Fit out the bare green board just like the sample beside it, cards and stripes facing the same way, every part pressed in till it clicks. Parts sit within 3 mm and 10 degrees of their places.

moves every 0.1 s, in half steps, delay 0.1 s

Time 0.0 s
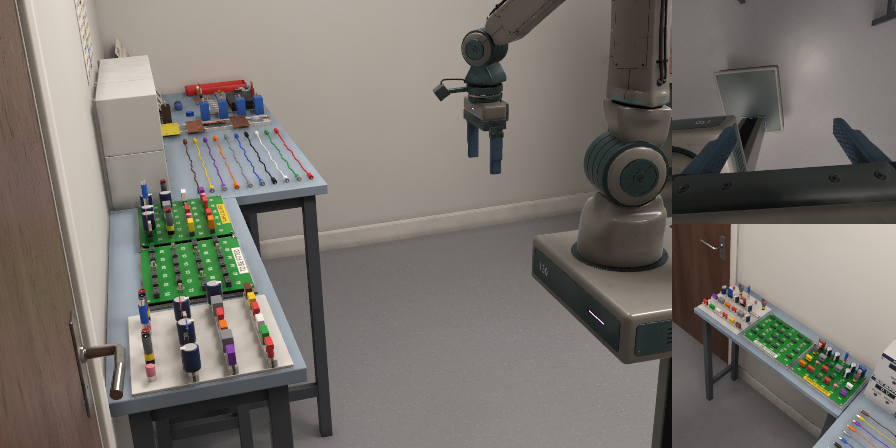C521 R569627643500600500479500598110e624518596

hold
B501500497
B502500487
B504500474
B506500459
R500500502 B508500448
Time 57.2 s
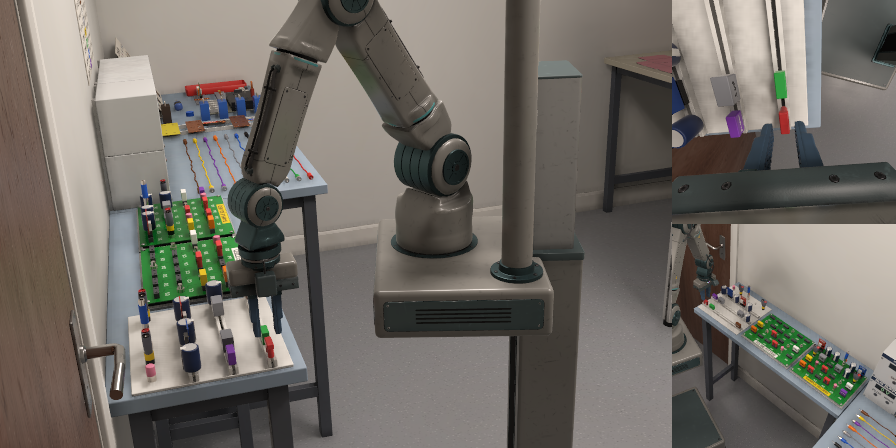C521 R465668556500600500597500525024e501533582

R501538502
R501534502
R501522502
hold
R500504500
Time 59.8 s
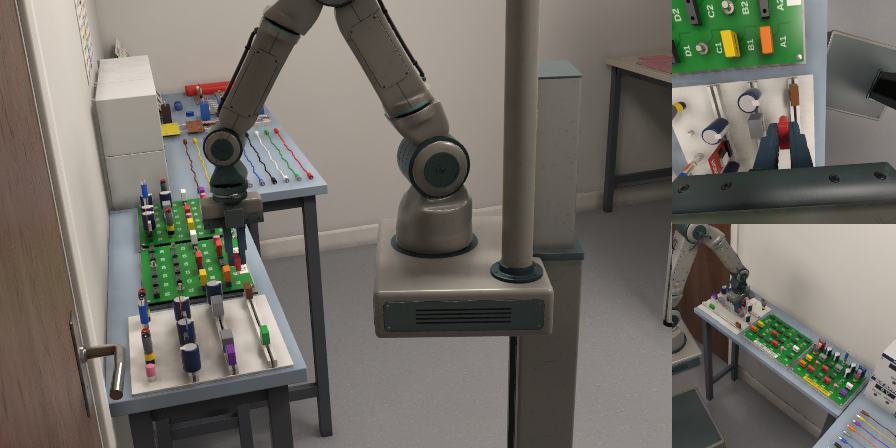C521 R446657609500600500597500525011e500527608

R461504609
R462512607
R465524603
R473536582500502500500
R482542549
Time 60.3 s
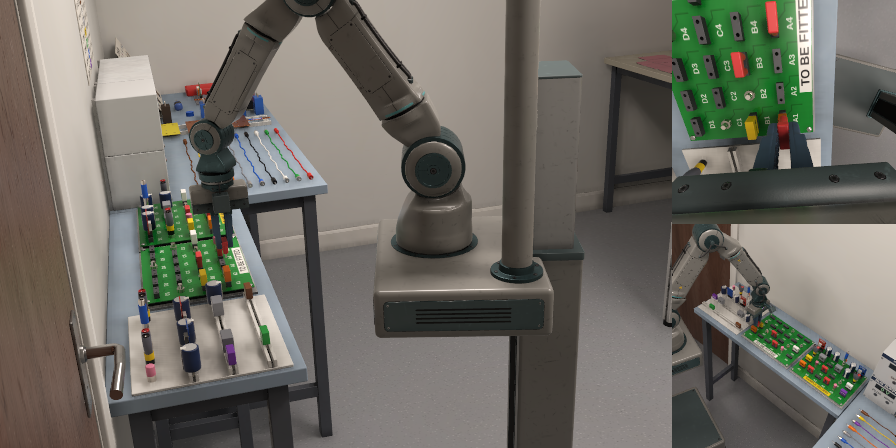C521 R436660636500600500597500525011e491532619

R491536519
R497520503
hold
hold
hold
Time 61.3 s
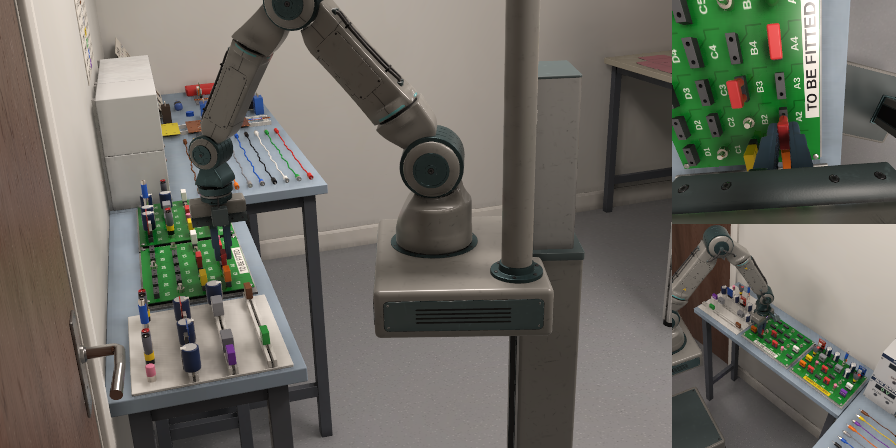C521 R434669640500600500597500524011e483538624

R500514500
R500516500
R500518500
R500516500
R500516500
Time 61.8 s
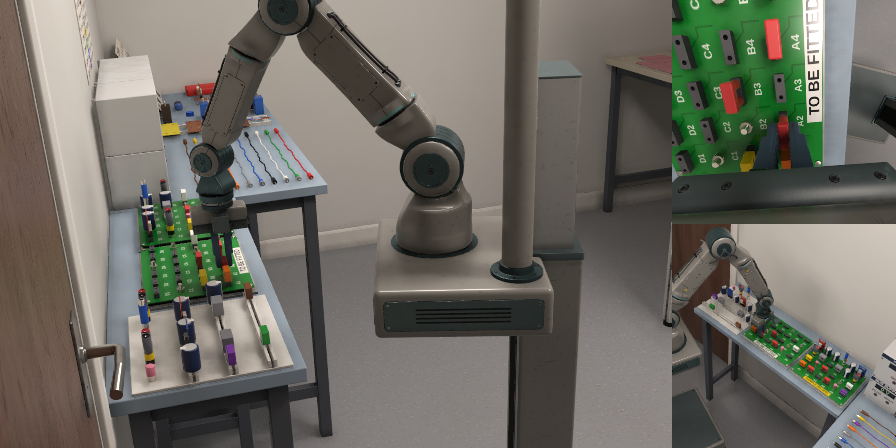C521 R434673640500600500597500524011e480540625

R500518500
hold
R500506500
R500498500
R500496500
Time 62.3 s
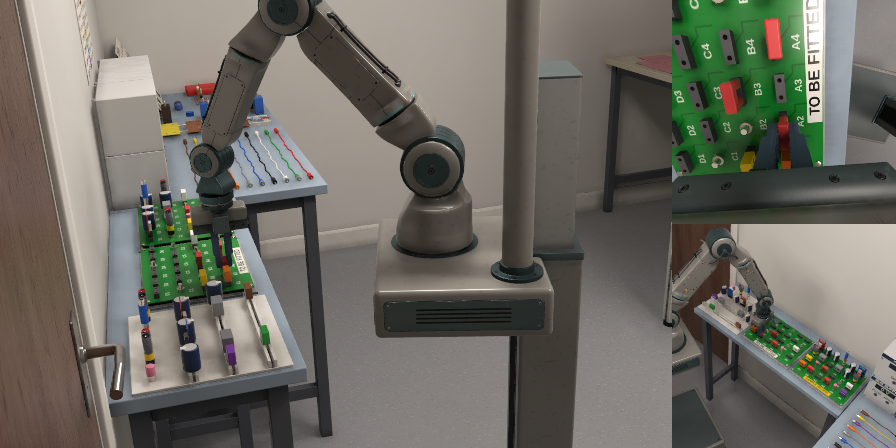C521 R434673640500600499597500524011e480541625

hold
hold
R500496500502500499514
hold
hold
hold
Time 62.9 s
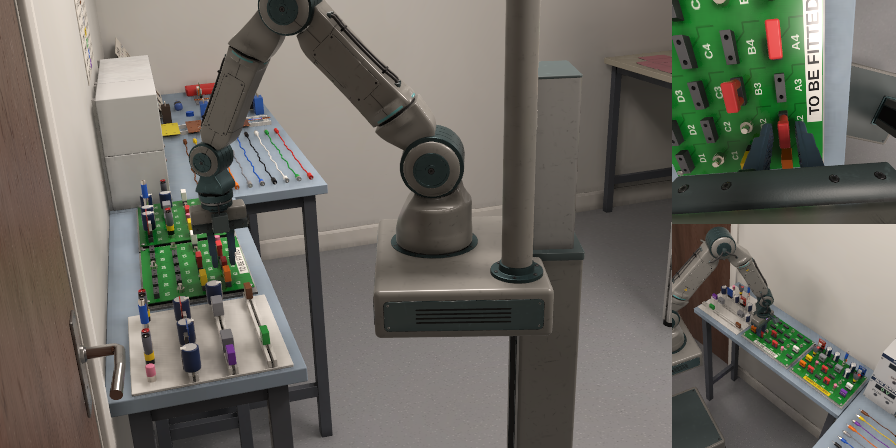C521 R434672640500600500597500524025e480540624

R500490500
R502470499
R504458483
R508462453
R512472423500498500500
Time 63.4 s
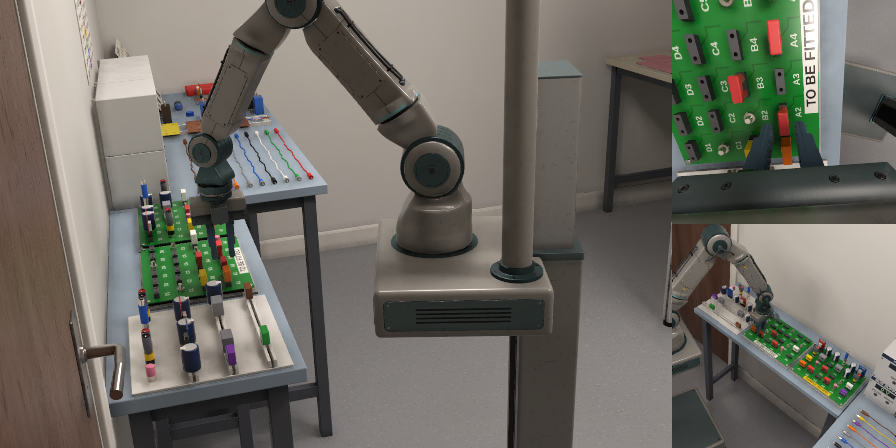C521 R435666638500600500597500524025e484537623

R516480403
R517486394e524482456
R516490392e522488455
R518494392
R517498390498500501500
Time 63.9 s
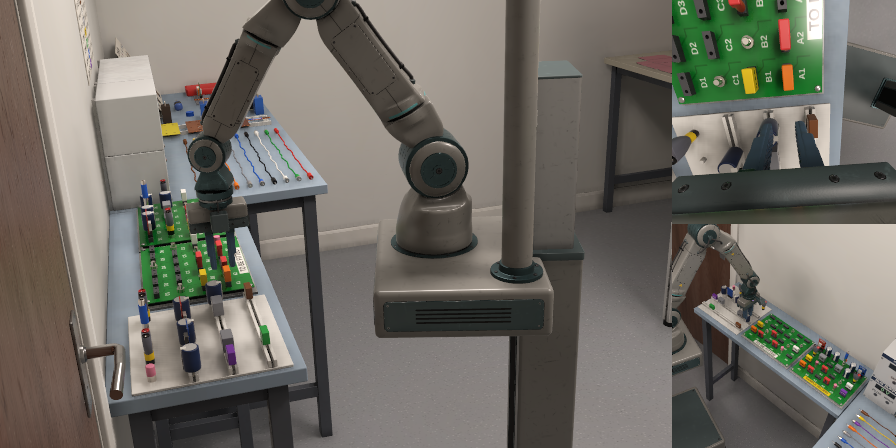C521 R439662613500600501597500525025e490532611

R517500390
R518500392
R517500390
R517500390
R515504391
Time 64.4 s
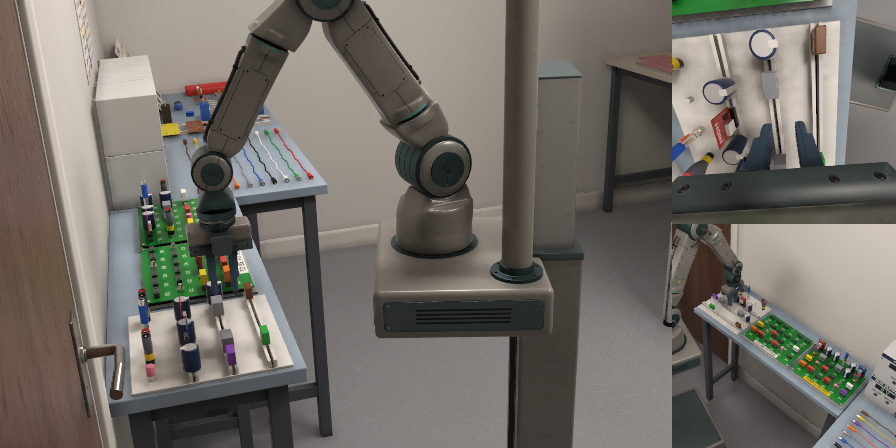C521 R444662584500600500597500525025e494532597

R518506392
R517508394
R517510399
R512518418
R507524447
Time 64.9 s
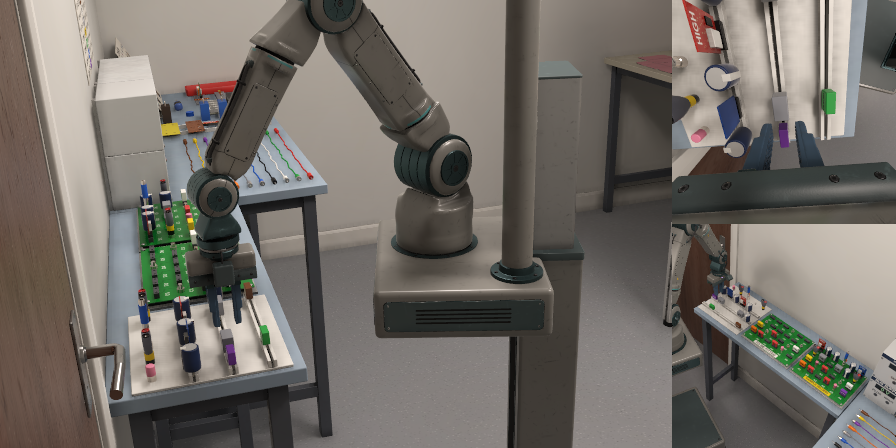C521 R448664557500600500597500525025e496535583

R504524474
R500514491
hold
hold
hold
hold
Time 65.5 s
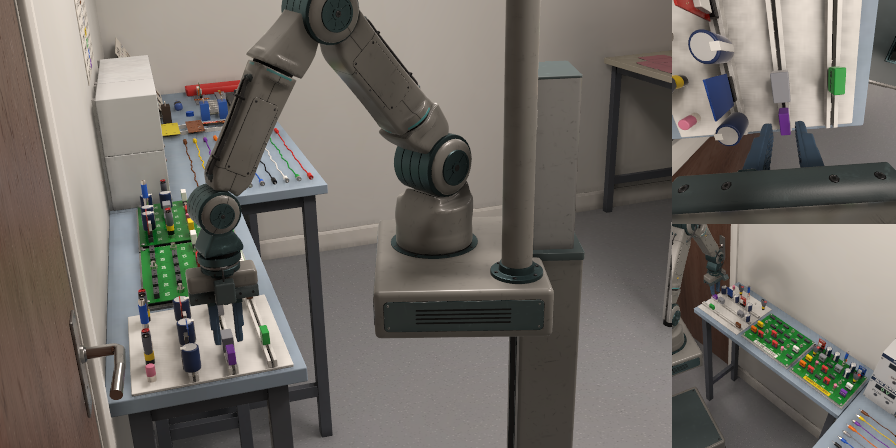C521 R449668552500600500597500525025e494538578

R500518500500498500500
R502534499
R500538500
R501530502
R501516502
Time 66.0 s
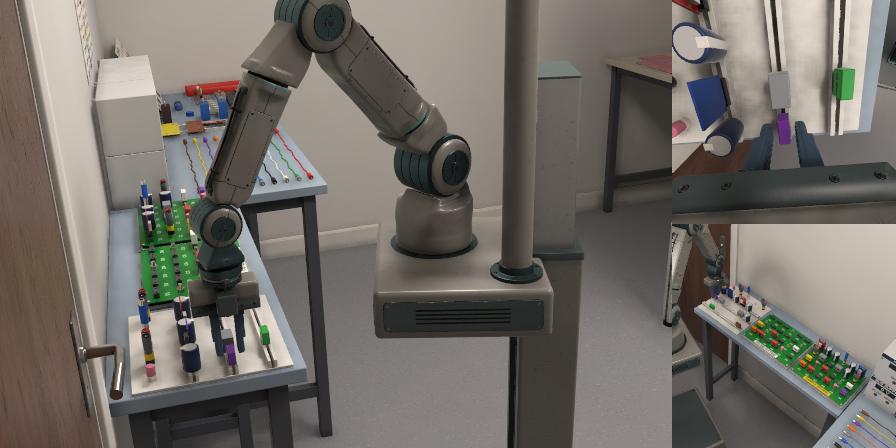C521 R449674552500600500597500526025e491541576

hold
hold
R500500500500500500475
hold
hold
hold
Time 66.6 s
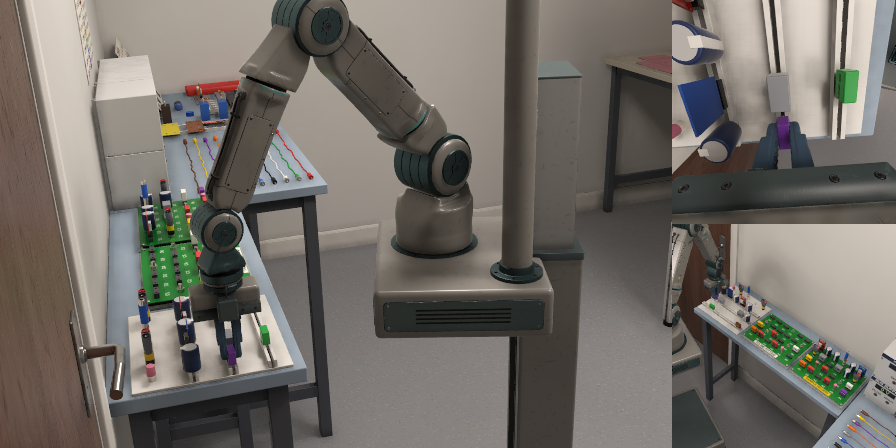C521 R449675552500600500597500526012e490542575

R500496500
R500480500
R499458503
R498440510
R497434523
R489442555
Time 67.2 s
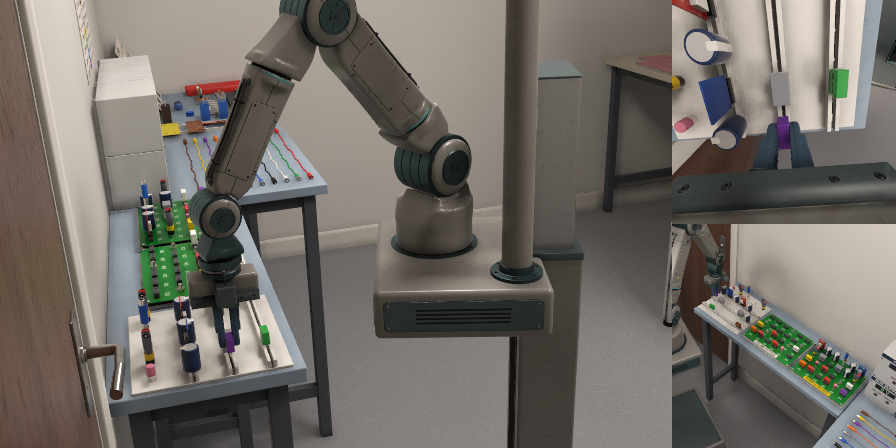C521 R449668553500600500597500526012e494538578

R484456588
R480472609
R478482614
R478490614
R478494614
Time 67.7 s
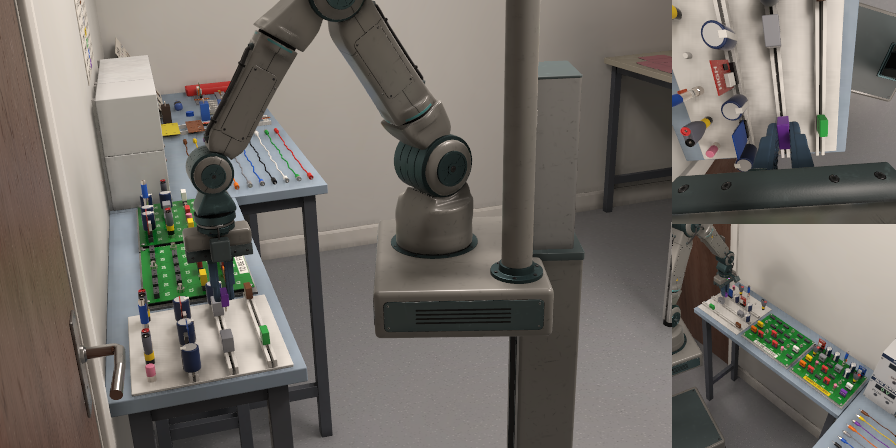C521 R445658574500600500597500526012e498531592

R478498614
R478500614
R478500614
R479500616500502500500
R479500616e480506555
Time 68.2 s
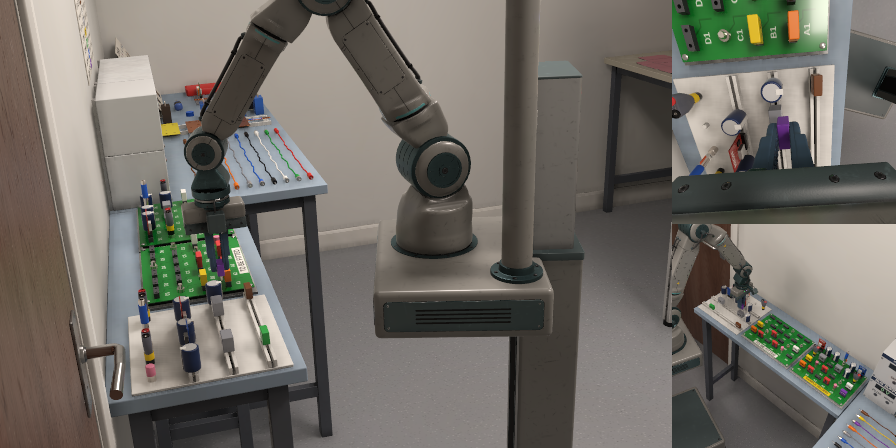C521 R439657604500600500597500526012e495530605

R479500616e480508555
R479500616e481512552
R478500614e481514550
R478500614e479516551
R478500614e479518551
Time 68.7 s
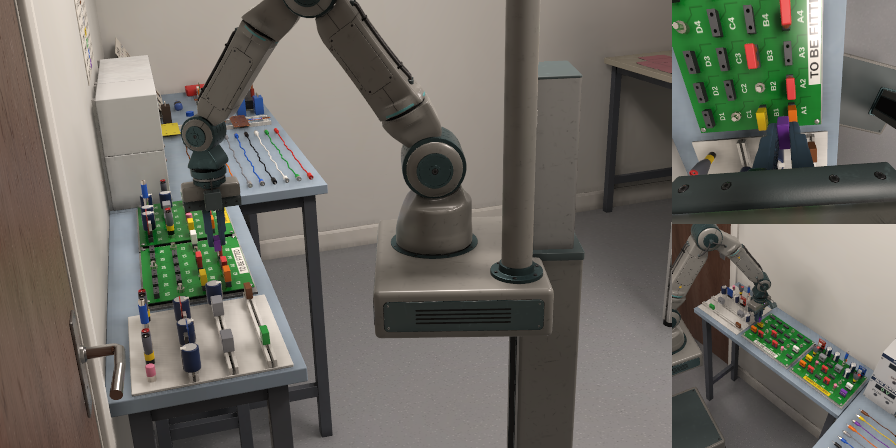C521 R433657634500600499597500525012e490533618

R478500614e478522554
R479502616e478526554
R479508616e475530557
R478514614503502501500e474536560
R480520609
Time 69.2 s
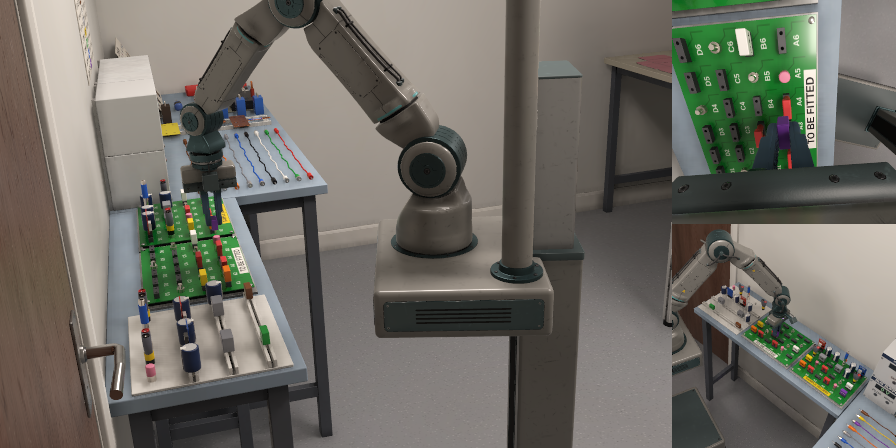C521 R427658663500600499597500525012e484539633

R482528598
R486534567
R493538538
R497526512
R499510503
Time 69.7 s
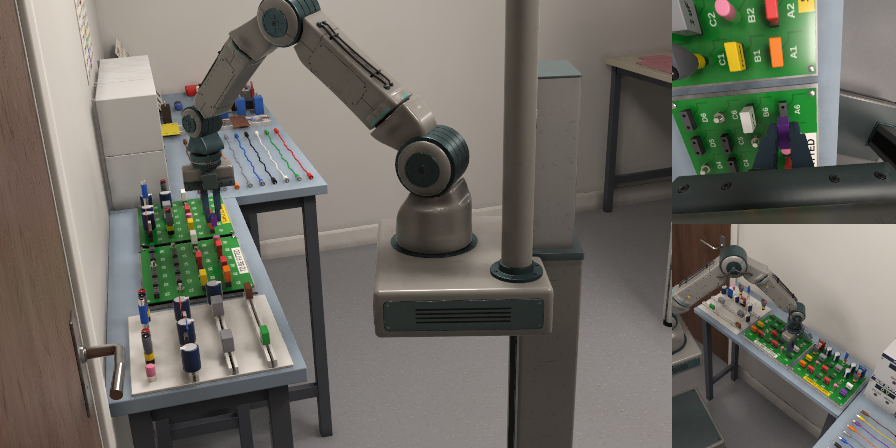C521 R423665684500600500597500524012e478549645

hold
hold
R500508500500498500500
R499516498
R497518499
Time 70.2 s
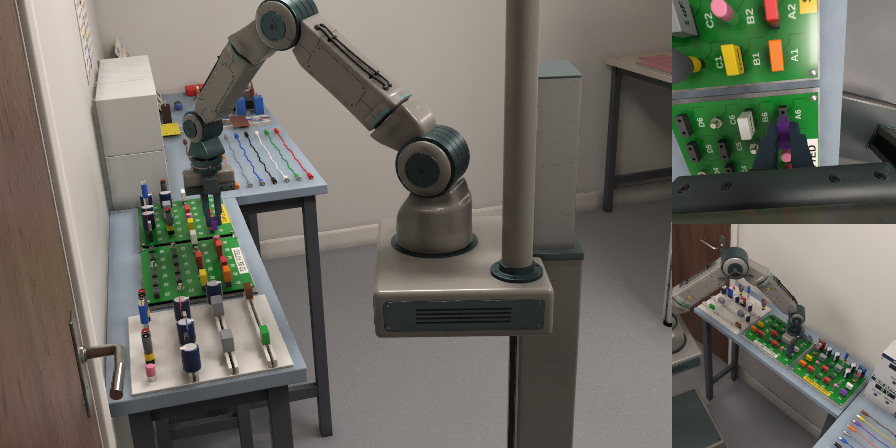C521 R423668685500600500597500525012e477550646

R498516501
R500514500
R502516499
R500516500
R500520500
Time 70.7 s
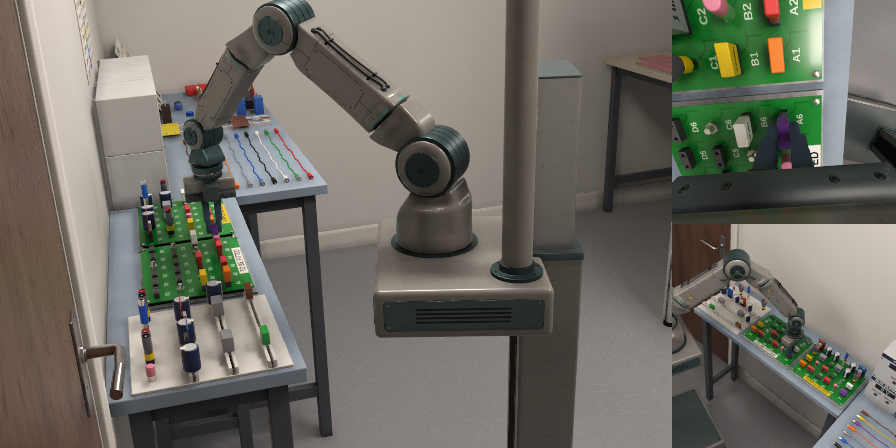C521 R423671685500600500597500525012e475552647

R500522500
R500524500
R500522500
hold
R500506500
R500498500
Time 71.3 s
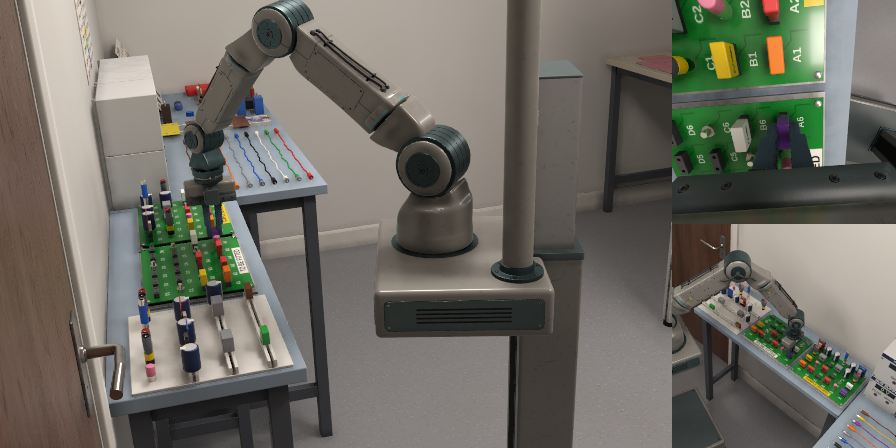C521 R423673685499600500597501525012e474554647

R500496500
hold
hold
R500496500500500500516
hold
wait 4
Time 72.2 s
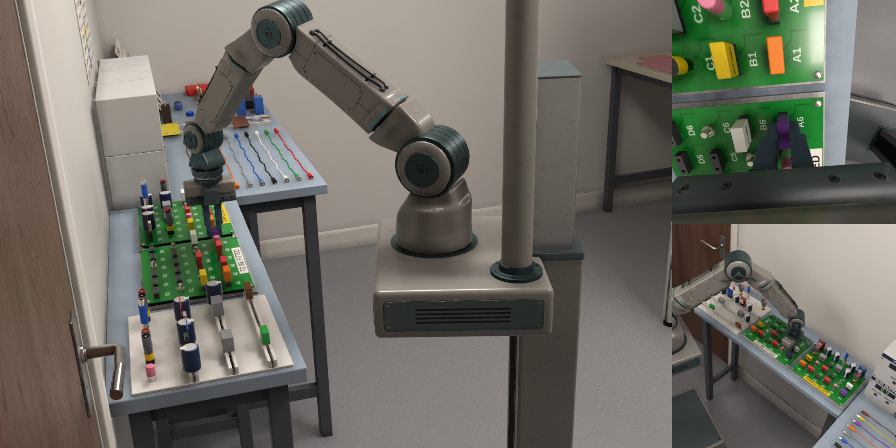C521 R423673685500600500597500525023e474554647

hold
hold
R501488497
R501464497
R499440483
R498426455
